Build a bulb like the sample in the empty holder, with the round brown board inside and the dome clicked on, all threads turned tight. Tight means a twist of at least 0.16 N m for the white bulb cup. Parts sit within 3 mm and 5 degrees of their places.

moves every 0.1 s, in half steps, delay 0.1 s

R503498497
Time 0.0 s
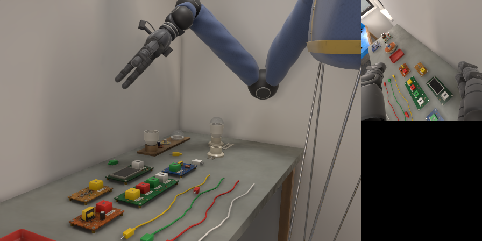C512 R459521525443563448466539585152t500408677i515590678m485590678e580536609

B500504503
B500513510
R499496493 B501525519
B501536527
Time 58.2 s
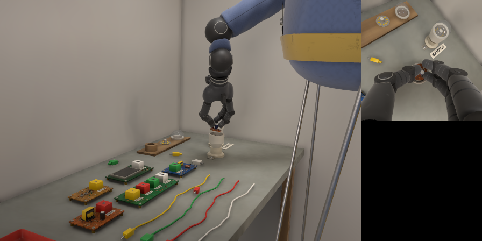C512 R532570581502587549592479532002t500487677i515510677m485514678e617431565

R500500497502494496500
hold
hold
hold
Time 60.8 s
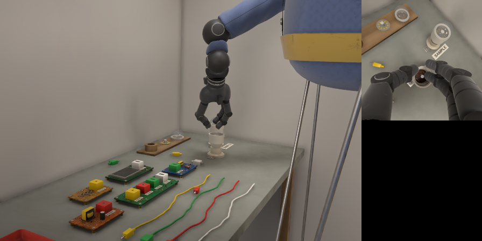C512 R526570585501588547598491515013t500481677i515517678m485517678e616435565

R428500555489568544500
R424502559486572541500
R425506558482572536500
R428508555481570532500
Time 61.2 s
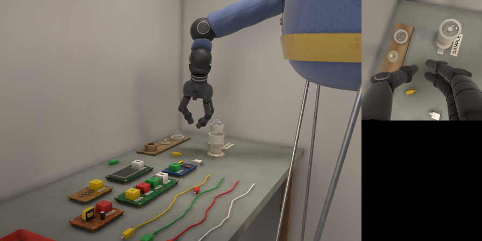C512 R511572597498592539593516467013t500481677i515517678m485517678e614444565

R432508554478570526500
R438512551475568521500
R444516545474566516500
R451522538474566511500
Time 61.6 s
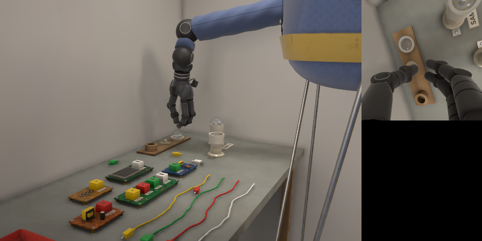C512 R496575608497597523558520421013t500481677i515517678m485517678e603463563

R458526534476562507500e407564486
R470530523479554504500e411534494
R483530514482546501500e422512500
R493524504486534500500e443500501
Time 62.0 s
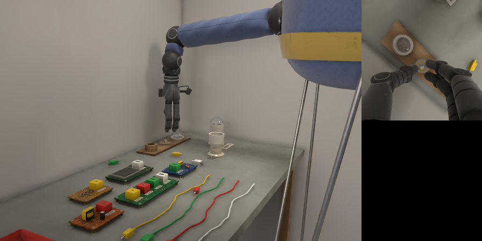C512 R487584615499600502512502401013t500481677i515517678m485517678e581476561

R500518500492522500500e460498502
R501508499e473502501
R501500499500502500500
hold
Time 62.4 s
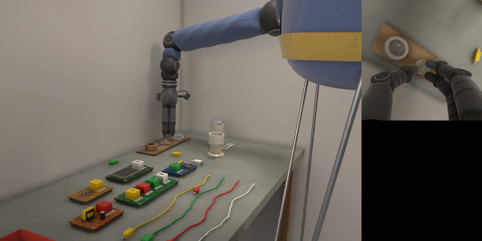C512 R487587615500600498502498400013t500481677i515517678m485517678e577475562

hold
R496512490e480504500
R492530486e476504498
R496532490
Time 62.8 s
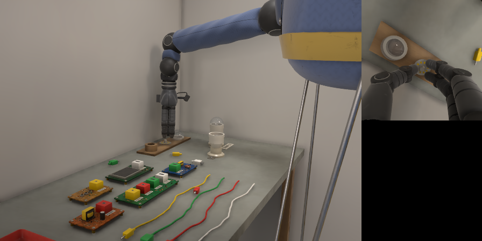C512 R486591614500600498502498400013t500481677i515517678m485517678e575474562

R500524494
R503510497
R503500497
Rt500505500i500495500m500494500
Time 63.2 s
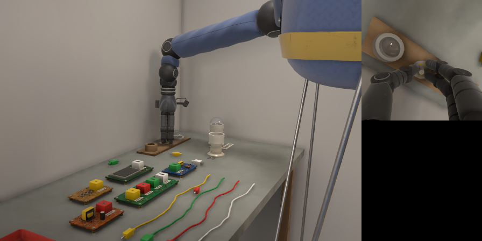C512 R486594614500600498502498400013t500482677i515517678m485517678e575476561

hold
Rt500505500i500495500m500494500
Rt500505500i500495500m500499500
Rt500500499i500495500
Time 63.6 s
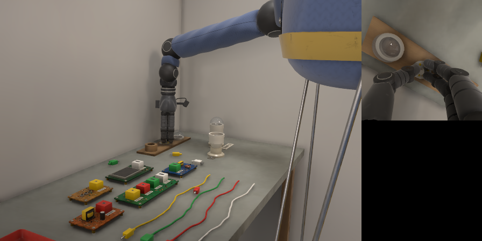C512 R486594614500600498502498400005t500486677i515512678m485513679e575476561

Rt500501500i500499500m500497499
Rt500502499i500500499m500495498
Rt500503499
hold
Rm500496499
